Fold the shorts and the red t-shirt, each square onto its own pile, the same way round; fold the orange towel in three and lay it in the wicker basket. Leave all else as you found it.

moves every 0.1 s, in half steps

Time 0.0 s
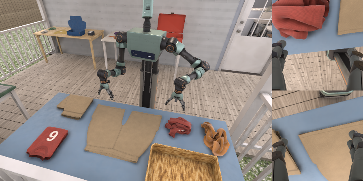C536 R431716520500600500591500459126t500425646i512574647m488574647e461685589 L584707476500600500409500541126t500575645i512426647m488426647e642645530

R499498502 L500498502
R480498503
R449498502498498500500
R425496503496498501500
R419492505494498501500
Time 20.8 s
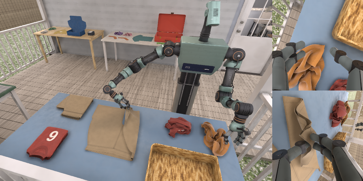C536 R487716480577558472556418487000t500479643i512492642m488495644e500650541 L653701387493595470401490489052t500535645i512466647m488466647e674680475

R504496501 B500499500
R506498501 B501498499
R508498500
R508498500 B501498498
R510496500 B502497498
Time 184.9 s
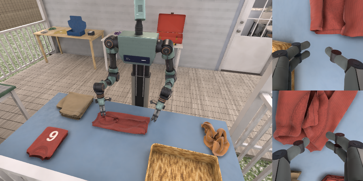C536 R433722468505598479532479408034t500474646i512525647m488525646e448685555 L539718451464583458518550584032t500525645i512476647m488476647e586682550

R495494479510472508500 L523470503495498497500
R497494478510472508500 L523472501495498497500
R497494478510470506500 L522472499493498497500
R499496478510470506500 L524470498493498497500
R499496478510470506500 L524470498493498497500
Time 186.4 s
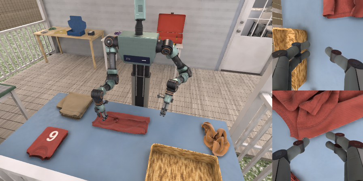C536 R434720454500600500582500443034t500474646i512525647m488525646e449677531 L554702449470580448518559579032t500525645i512476647m488476647e615667545

hold
B498502504
B494506515
B487512531
B480518546
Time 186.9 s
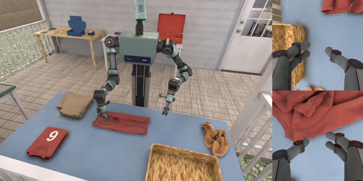C536 R441721453501600500584500446034t500474646i512525647m488525646e454677531 L561702452473580446514558580032t500525645i512476647m488476647e619667551

B475523558
B471526567
B470527571
B468527573
B471526568
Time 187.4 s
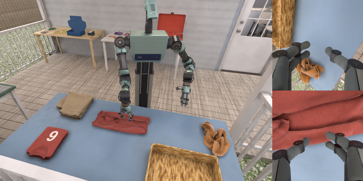C536 R488720453500600500595500468034t500474646i512525647m488525646e481677531 L604702481486580441495559581032t500525645i512476647m488476647e636667590

B474523560
B480518549
B486512533
B494506516
hold
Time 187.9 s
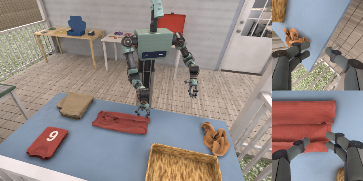C536 R517720459500600500599500483034t500474646i512525647m488525646e498677535 L627702505495579439482559579032t500525645i512476647m488476647e641668617

hold
hold
hold
hold
hold
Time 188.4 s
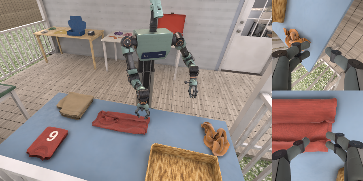C536 R516720458500600500599500483034t500474646i512525647m488525646e497677534 L627702504495580440482559579032t500525645i512476647m488476647e642667617

hold
hold
hold
hold
R501516498t500497500i500503500m500503500
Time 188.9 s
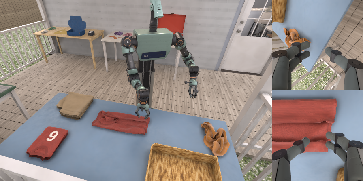C536 R516720458500600500599500483034t500474646i512525647m488525646e498677534 L627702504495580440482559579032t500525645i512476647m488476647e642667617

R507536494
R508546490
R507546488i500501500
R508546490500502500500
R506544492
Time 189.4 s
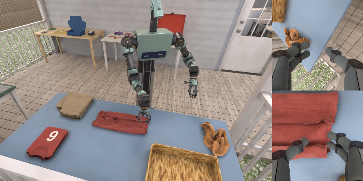C536 R518732456500600500598500482040t500471646i512528647m488528647e498676533 L627702504495580440483559579032t500525645i512476647m488476647e642667617

R507544494
R505544495
R501536498
R500524500
R498514500
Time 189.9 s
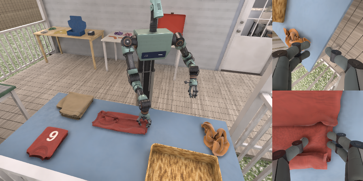C536 R520742454500600501598500482040t500471646i512528647m488528647e498675530 L627702504495580440482559579032t500525645i512476647m488476647e642667617

R498508500
R499506502
hold
hold
hold
Rt500504500i500496500m500496500
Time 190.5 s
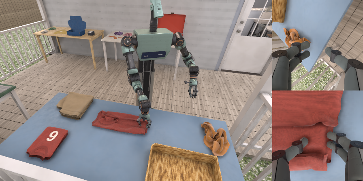C536 R520743454500600500598500482040t500471645i512528647m488528646e498675530 L627702504495580440482559579032t500525645i512476647m488476647e642667617

Rt500505500i500495500m500495500
hold
Rt500505500i500495500m500495500
Ri500495500m500495500
Rt500504500i500495500
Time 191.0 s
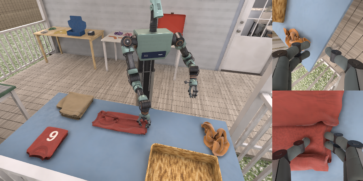C536 R520743454499600500598501482029t500475645i512522647m488521646e498675530 L627702504495580440482559579032t500525645i512476647m488476647e642667617

Rt500504500i500495500m500495500
Rt500504500i500495500m500495500
Rt500504500i500495500
Rt500504500i500495500m500495500
Rt500504500i500495500m500495500
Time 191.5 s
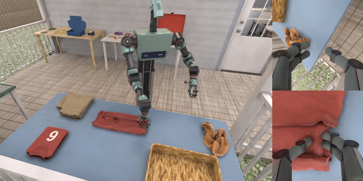C536 R520743454499600500598501482019t500479645i512515647m488515646e498675530 L627702504495580440482559579032t500525645i512476647m488476647e642667617

Rt500504500i500495500m500495500
Rt500504500i500495500m500495500
Rt500504500i500495500m500495500
Rt500499500i500495500m500495500
Rt500499500i500495500m500495500
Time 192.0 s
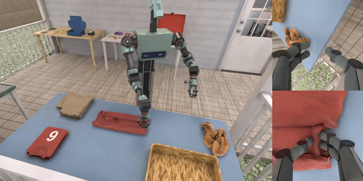C536 R520743454499600500598501482010t500482645i512509647m488509647e498675530 L627702504495580440482559579032t500525645i512476647m488476647e642667617

Ri500494500m500495500
Ri500494500m500494500
Ri500494500m500494500
Rt500505499i500495498m500495498
Rt500519493i500486493m500487493
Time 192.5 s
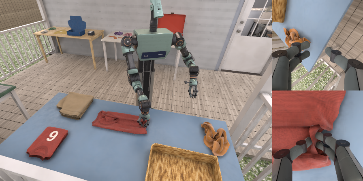C536 R520743454500600500598500482005t500481645i512502647m488502647e498675530 L627702504495580440482559579032t500525645i512476647m488476647e642667617

Rt500530484i500478486m500479486
Rt500532482i500476484m500478485
Rt500530483m500478486
Ri500477486
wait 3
R489484505499500496500m500479487
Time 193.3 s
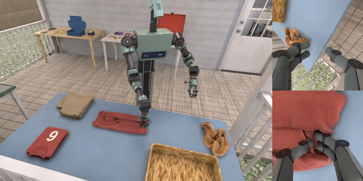C536 R520743454500600500598500482000t500486643i512500645m488499644e498675530 L627702504495580440482559579032t500525645i512476647m488476647e642667617

R481466507498500492500
R473456506498500490500
R471456507498500490500
R467458508498500492500
R467460508498500492500
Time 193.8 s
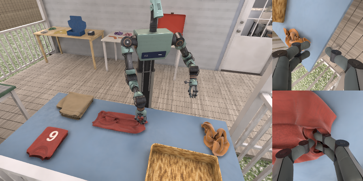C536 R514733455507600498598493482000t500486643i512499645m488499645e491678534 L627702504495580440482559579032t500525645i512476647m488476647e642667617

R463464509498500490500
R461466509499500488500
R457470510499500488500
R457474508497500488500
R455478509497500488500
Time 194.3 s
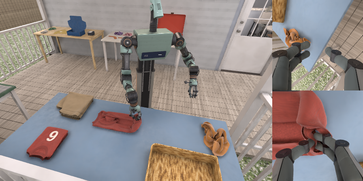C536 R505725457516599496597484482000t500486643i512500645m488499645e478680537 L627702504495580440482559579032t500525645i512476647m488476647e642667617

R453480509497500488500
R451480510497500488500t500528484
R451484512497500488500
R449486512497500486500
R451488510497500486500
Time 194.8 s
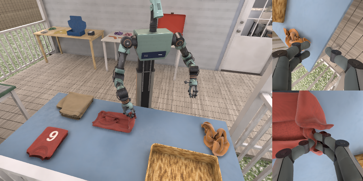C536 R491721459527596494594472483000t500486643i512500645m488499645e459678540 L627702504495580440483559579032t500525645i512476647m488476647e642667617

R449490510497500488500
R451494510497500488500
R449496512499500488500
R453496511500500490500
R471496507499500494500
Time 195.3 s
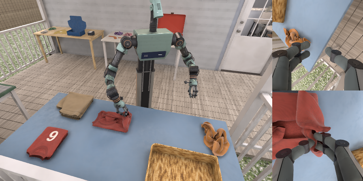C536 R479719462537593492591462483000t500487643i512500645m488499645e440671544 L627702504495580440483559579032t500525645i512476647m488476647e642667617

hold
hold
hold
hold
hold
